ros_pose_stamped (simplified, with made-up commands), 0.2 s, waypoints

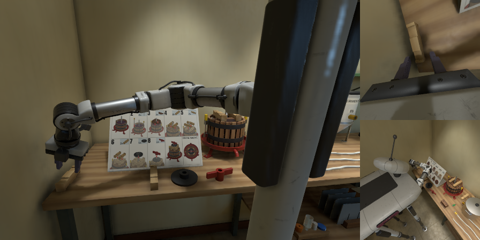R 601 552 84, 35 22 -91, -16 -94 -29, 49. Base. Camera -17 314 407, 93 -26 -26, -27 -96 1
pose: {position: {x: 0.6005, y: 0.5521, z: 0.0838}, orientation: {x: -0.972, y: 0.103, z: -0.165, w: 0.133}}
gripper: {position: 0.0493}
base: {forward: 0.0000, left: 0.0000, turn_left: 0.000}

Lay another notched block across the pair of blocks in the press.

pose: {position: {x: 0.5992, y: 0.5624, z: 0.0828}, orientation: {x: -0.971, y: 0.104, z: -0.166, w: 0.137}}
